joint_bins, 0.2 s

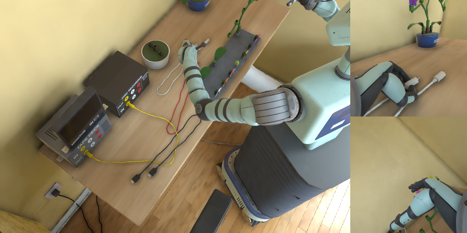R joints 23 40 -7 121 -101 27 -132, 489 -128 325, 7 99 12, 98 -9 19, 81, tips 13 -10 103, 18 89 104, 3 90 105. L joints 37 26 -16 69 63 -50 45, 638 183 -2, 12 -63 -77, -98 -19 0, 4, tips 15 -25 90, 15 -47 91, 6 -36 60. Torso joints 243. Base. Camera -211 701 1182, 41 -20 -89, -44 -90 0

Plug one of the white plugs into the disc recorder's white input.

128 128 128 128 128 128 128 255 128 128 128 128 128 128 128 128 128 128 129 128 131 128 125 131 0 128 128 128 128 128 128 128 128 126 128 128 128 128
